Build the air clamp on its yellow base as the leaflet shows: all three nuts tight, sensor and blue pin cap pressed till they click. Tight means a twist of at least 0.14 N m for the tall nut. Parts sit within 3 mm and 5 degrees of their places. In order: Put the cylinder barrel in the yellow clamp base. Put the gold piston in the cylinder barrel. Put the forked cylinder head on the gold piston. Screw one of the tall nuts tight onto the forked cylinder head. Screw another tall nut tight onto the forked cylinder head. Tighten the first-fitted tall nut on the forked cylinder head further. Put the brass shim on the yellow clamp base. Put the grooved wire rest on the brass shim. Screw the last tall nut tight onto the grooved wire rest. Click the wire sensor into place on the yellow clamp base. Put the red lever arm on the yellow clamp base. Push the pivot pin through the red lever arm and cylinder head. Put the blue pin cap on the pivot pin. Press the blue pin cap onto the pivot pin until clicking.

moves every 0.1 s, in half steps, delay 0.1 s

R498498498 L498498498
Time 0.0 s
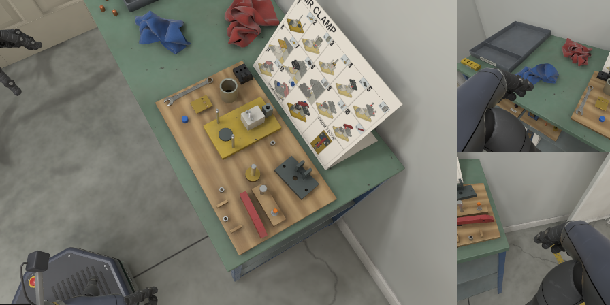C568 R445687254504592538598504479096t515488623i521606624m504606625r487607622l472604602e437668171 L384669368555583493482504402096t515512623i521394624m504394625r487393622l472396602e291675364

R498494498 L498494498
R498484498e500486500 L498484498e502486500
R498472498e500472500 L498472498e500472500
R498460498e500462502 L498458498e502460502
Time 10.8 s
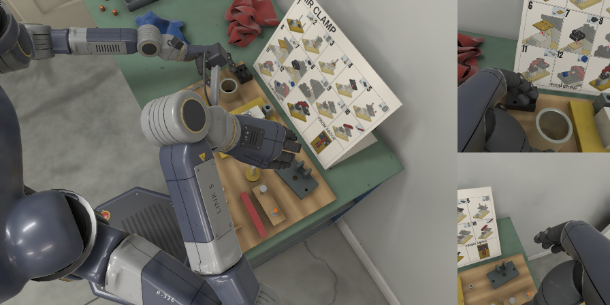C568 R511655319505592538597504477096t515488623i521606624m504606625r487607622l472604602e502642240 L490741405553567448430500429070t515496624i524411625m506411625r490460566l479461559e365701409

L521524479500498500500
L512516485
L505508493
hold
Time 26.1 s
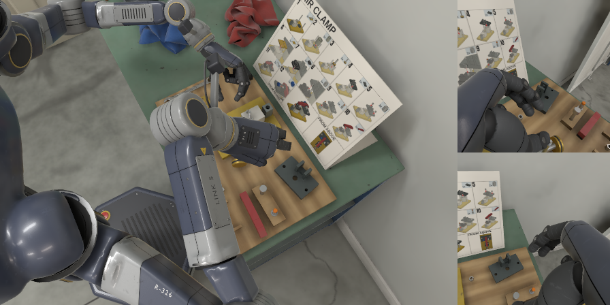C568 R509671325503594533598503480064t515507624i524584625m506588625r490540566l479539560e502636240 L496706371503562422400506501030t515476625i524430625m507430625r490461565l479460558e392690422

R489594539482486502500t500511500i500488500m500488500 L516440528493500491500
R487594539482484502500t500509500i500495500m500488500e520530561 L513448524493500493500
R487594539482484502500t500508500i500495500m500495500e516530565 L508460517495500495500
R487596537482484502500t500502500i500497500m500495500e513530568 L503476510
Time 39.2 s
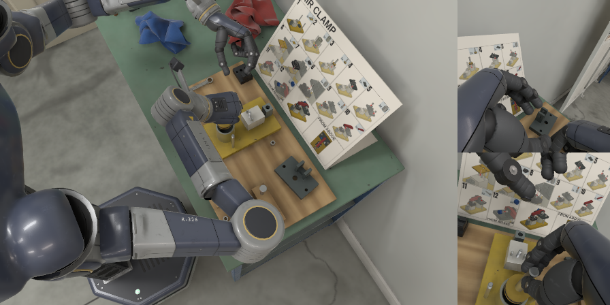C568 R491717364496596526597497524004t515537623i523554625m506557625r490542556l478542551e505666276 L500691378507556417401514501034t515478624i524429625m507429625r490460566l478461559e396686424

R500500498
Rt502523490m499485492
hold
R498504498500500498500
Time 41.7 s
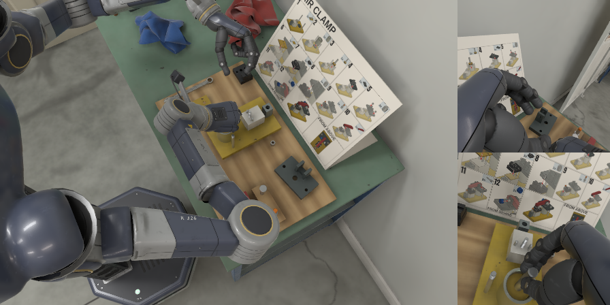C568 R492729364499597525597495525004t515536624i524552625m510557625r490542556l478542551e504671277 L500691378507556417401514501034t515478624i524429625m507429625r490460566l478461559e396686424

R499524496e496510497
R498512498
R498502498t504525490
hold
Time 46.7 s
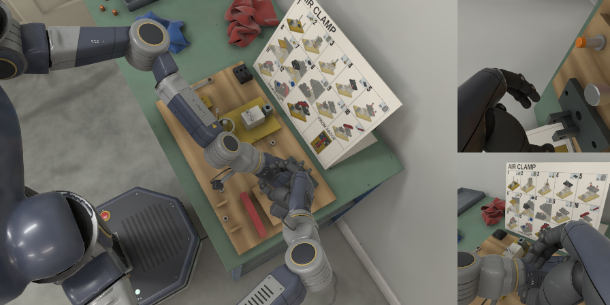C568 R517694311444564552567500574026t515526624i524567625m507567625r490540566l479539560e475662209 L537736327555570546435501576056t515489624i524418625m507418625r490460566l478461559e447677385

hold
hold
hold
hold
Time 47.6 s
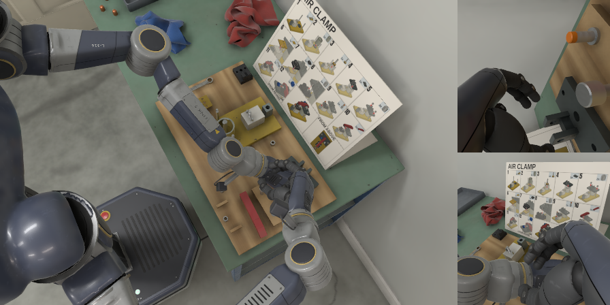C568 R517694312444564552567500574026t515526624i524567625m507567625r490540566l479539560e475662209 L538738327556568547436500577056t515489624i524418625m507418625r490460566l478461559e448678383

hold
hold
L509512511
L519528521500500498500
L523532523
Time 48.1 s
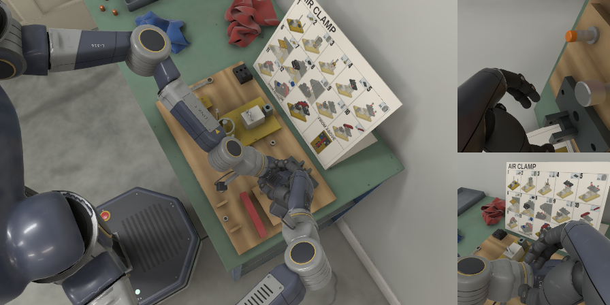C568 R517694312444564552567500574026t515526624i524567625m507567625r490540566l479539560e475663209 L539739328556568547436500577056t515489624i524418625m507418625r490460566l478461559e447678383

L523532521
L520524519
L512516514
L503508506
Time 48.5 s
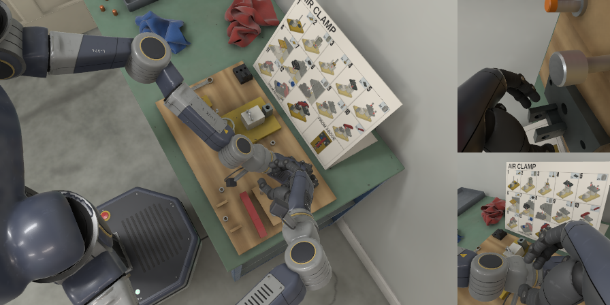C568 R517694312443564552567500574026t515526624i524567625m507567625r490540566l479539560e475663209 L545746333557568547436500577056t515489624i524418625m507418625r490460566l478461559e447680379

hold
hold
Lt500495500i500504500m500504500
Lt500494500i500505500m500505500
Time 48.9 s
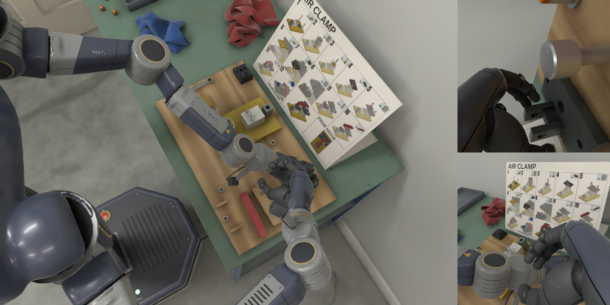C568 R517694312444564552567500574026t515526624i524567625m507567625r490540566l479539560e475662209 L546748333557568547437500577056t515489624i524418625m507418625r490460566l478461559e447681378

Li500505500m500505500
Lt500496500i500505500m500505500
Lt500496500i500505500m500505500
Lt500496500i500505500m500505500
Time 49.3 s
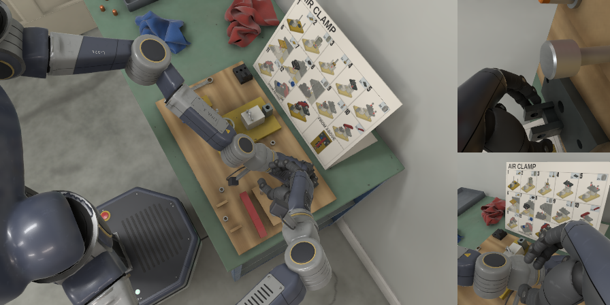C568 R517694312443564552567500574026t515526624i524567625m507567625r490540566l479539560e475663209 L546748333557568547437500577044t515483624i524424625m507425625r490460566l478461559e447681378

Lt500496500i500505500m500505500
Lt500496500i500505500m500501500
Lt500496500i500499500
Lt500499500i499500500m500501500
Lt501484496i499508498m499509497r500500499l501500499
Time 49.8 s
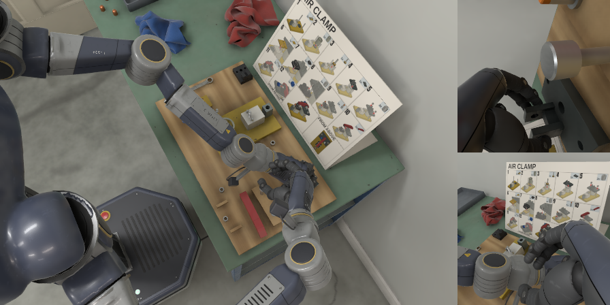C568 R517694312444564552567500574026t515526624i524567625m507567625r490540566l479539560e475663209 L546748333557568547436500577036t515478625i524428625m507428626r490460566l478461559e447681378

Lt503468489i498518496m499518494r500500497l501500497
Lt505458481i498523493m499523490
Lt505460482r500500497
Lt506460482i497523492m499523490r500500497l500500498
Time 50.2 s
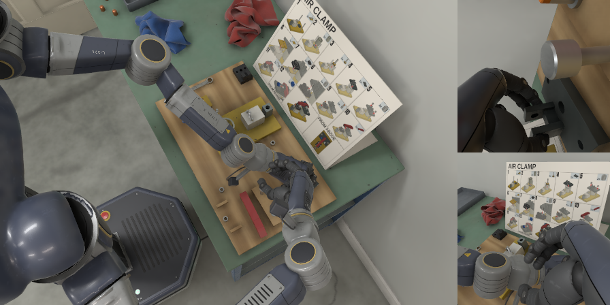C568 R517694312443564552567500574026t515526624i524567625m507567625r490540566l479539560e475663209 L546748333557568547436500577029t515474624i524430625m507430625r491460563l479461557e447681378

Ll500500498
Lr500500497l500499498
L498496500r500500497l501499498
L496480501e507484505
L494460503r499499498l500499498
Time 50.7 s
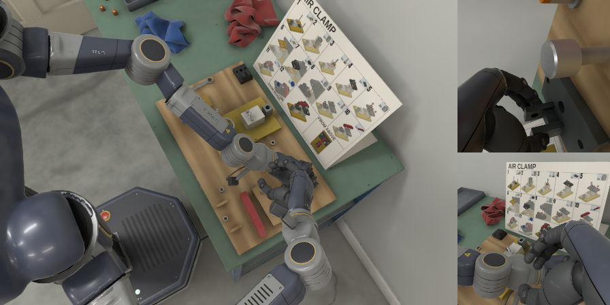C568 R517694312443564552567500574026t515526624i524567625m507567625r490540566l479539560e475663209 L546748333557568547437500577029t515474624i524430625m507430625r491460559l479460554e447681379

L487434508
L474416515500502500500
L456410529500504500500t503460482i497524492r500499499l500499499
L441414539502506500500e477458584
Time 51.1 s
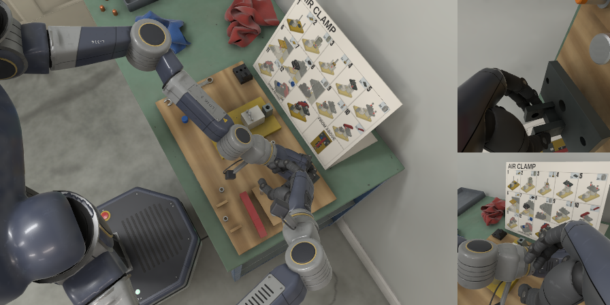C568 R517694312443564552567500574026t515526624i524567625m507567625r490540566l479539560e475662209 L543735335557568546437500578029t517474624i524430625m507430625r490459557l478459552e447675387

L429426547502508500500e467458586
L423440552500508500500r500499499l500500499e452464589
L416454556500508500500e441472585
L412466557500510500500e431474580
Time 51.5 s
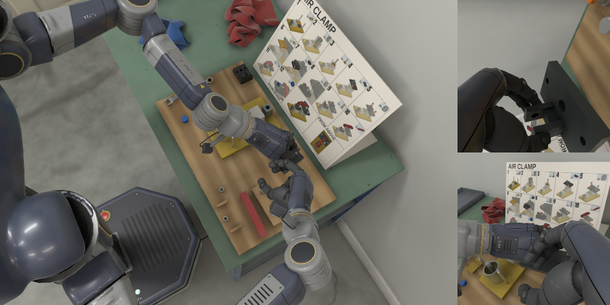C568 R517694312443564552567500574026t515526624i524567625m507567625r490540566l479539560e475663209 L529719345560567543442500581029t517474624i523430625m506430625r490458557l478458551e439667407

L409476561500510500500e419478576
L407488563500510500500e413480567
L412498559500510500500
L421508552500508500500
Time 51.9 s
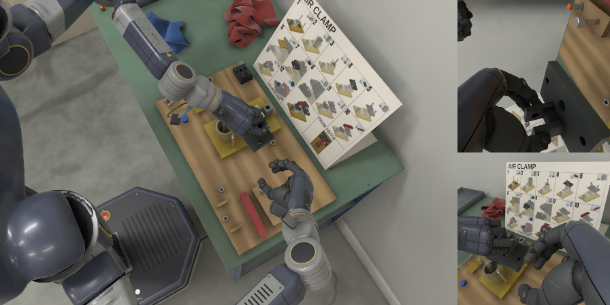C568 R517694312443564552567500574026t515526624i524567625m507567625r490540566l479539560e475663209 L510714358564567539448500585029t517474624i523430625m506430625r490458556l478458551e421663424

L441516537500506500500
L463518521
L483510510t502460482i498524492m499522491r499499500
L494502503
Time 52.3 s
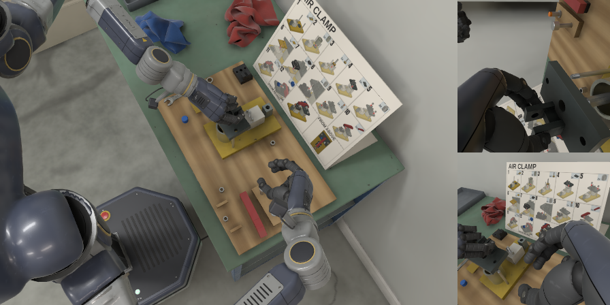C568 R517694312444564552567500574026t515526624i524567625m507567625r490540566l479539560e475663209 L497717367566566535452501588029t517474624i523430625m506430625r490458556l478458551e405663431

hold
hold
L498500500499502504500
L498504500499502506500
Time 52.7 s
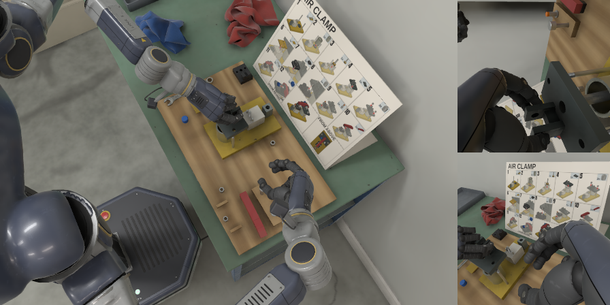C568 R517694312443564552567500574026t515526624i524567625m507567625r490540566l479539560e475663209 L497718367566566536452500588029t515474624i524430625m507430625r489457556l478458551e405664431

L498506498499502506500
L498506498499504506500
L498504500499504504500
L496504499499502504500
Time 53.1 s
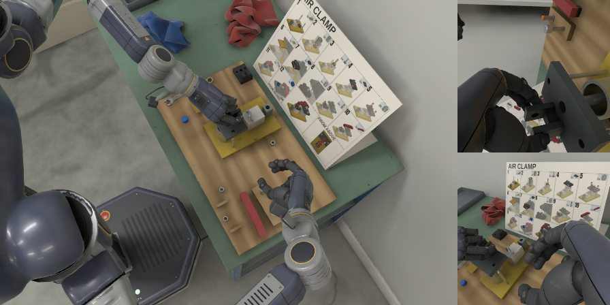C568 R517694312444564552567500574026t515526624i524567625m507567625r490540566l479539560e475663209 L497720367563569534454498589029t515474624i524430625m507430625r489457556l478458551e407659431

hold
hold
hold
L498496500498500500500
L498496500496500499500
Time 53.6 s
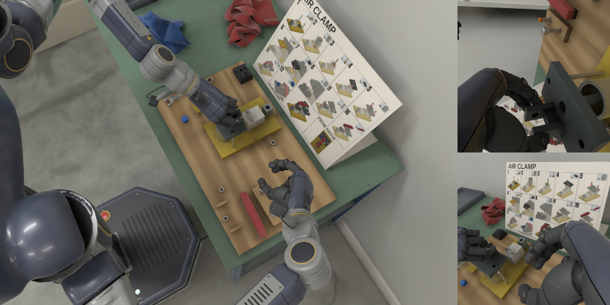C568 R517694312444564552567500574026t515526624i524567625m507567625r490540566l479539560e475663209 L497721367562571533455498589029t515474624i524430625m507430625r489457556l478458551e408658431

L496498499496498499500
L496498499496498499500
L496502499
L496510499
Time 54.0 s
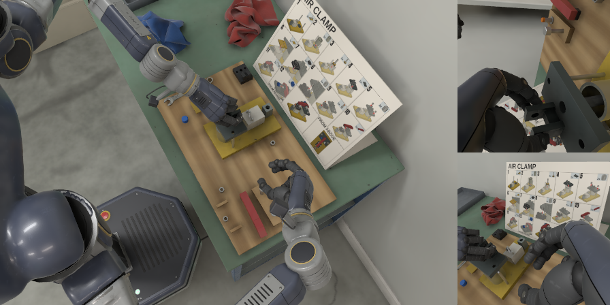C568 R517694312443564552567500574026t515526624i524567625m507567625r490540566l479539560e475663209 L497721367562571532454500589029t515474624i524430625m507430625r489457556l478458551e407659432

L496512499
L498510500
L496504499
hold
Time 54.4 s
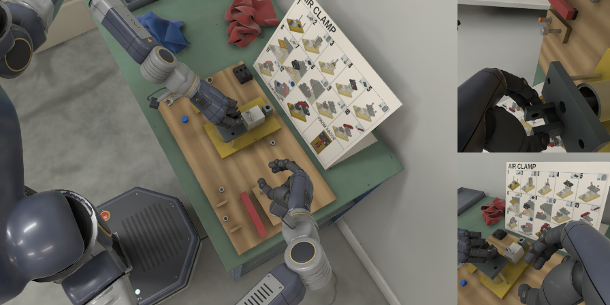C568 R517694312444564552567500574026t515526624i524567625m507567625r490540566l479539560e475663209 L497723367562571532454500589029t515474624i524430625m507430625r489457556l478458551e407662431

hold
hold
L496510499
L496520499
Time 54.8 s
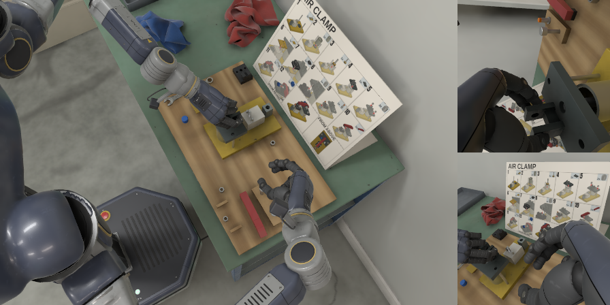C568 R517694312444564552567500574026t515526624i524567625m507567625r490540566l479539560e475663209 L497724366562571532454500589029t515474624i524430625m507430625r489457556l478458551e407662431

L498520502500498500500
L496514501
L496506499
hold
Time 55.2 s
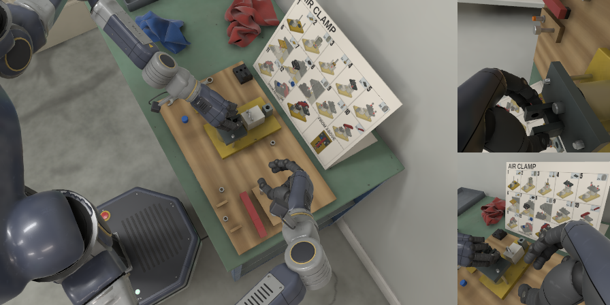C568 R517694312443564552567500574026t515526624i524567625m507567625r490540566l479539560e475663209 L497728367562571532453500588029t515474624i524430625m507430625r489457556l478458551e406667430

hold
L498500500t502479494i499512497m499512496
Lt500501500i500501500m500501500
Lt500501500i500498500m500499500
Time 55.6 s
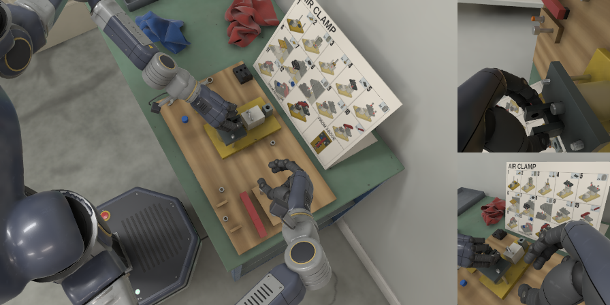C568 R517694312444564552567500574026t515526624i524567625m507567625r490540566l479539560e475663209 L497728367562571532453501589030t515474624i524430625m507430625r489457556l478458551e406667430

Lt500502500i500497500m500497500
Lt500502500i500496500m500496500
Lt500508500i500493500m500492500r500501502l500501501
L498498502500500498500t500511500i500493500r500500504l501503503
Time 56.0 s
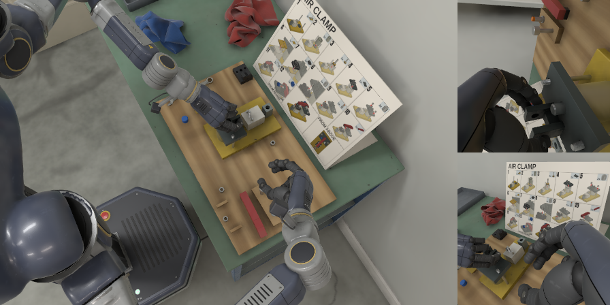C568 R517694312444564552567500574026t515526624i524567625m507567625r490540566l479539560e475663209 L497728366562571532453500589036t515478624i524427625m507427626r489457556l478458551e406667430

Lt500508500i499496500r500501503l500501504
L496498499t500503500r500502506l501501503
Ll500499504
Lr500500504l501501505
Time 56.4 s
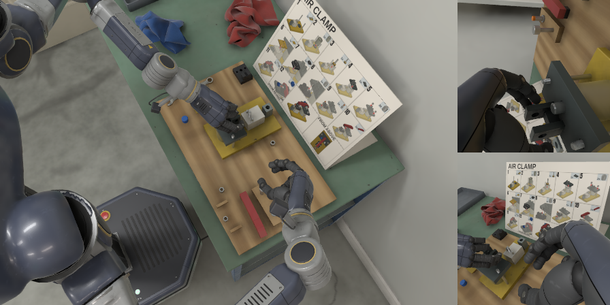C568 R517694312444564552567500574026t515526624i524567625m507567625r490540566l479539560e475663209 L497728367563571532453501588052t515487624i524421625m507420626r490459560l478460554e405668430

Lt500499500r500500502
Lr500500502
hold
hold
Le498506498
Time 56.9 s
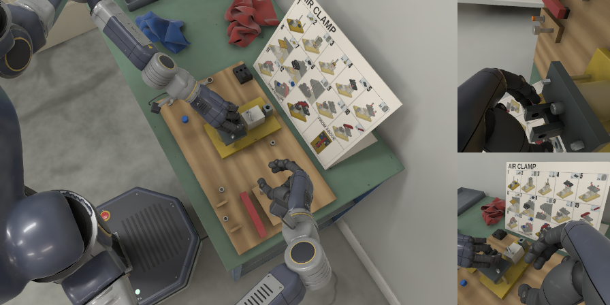C568 R517694312444564552567500574026t515526624i524567625m507567625r490540566l479539560e475663209 L497728367563571532453501588051t515486624i523421625m507420626r490460565l479461559e405668430

Le485528494
Le473550488
Le470558484
Le469560478
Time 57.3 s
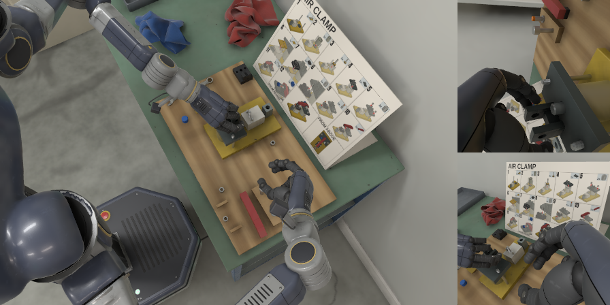C568 R517694312444564552567500574026t515526624i524567625m507567625r490540566l479539560e475663209 L497728367563571532453501588051t515486624i523421625m507420626r490460565l479461559e402674429

Le469562472
L498500500e470562466
Le471564460
Le472564454
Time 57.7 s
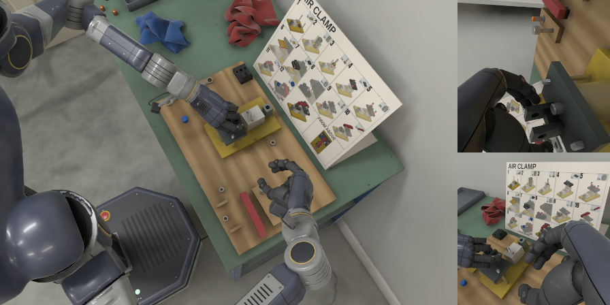C568 R517694312444564552567500574026t515526624i524567625m507567625r490540566l479539560e475663209 L497728367563571532453501588051t515486624i523421625m507420626r490460565l479461559e394687423

Le474562448
L496498499e483542461
Le496516483
hold
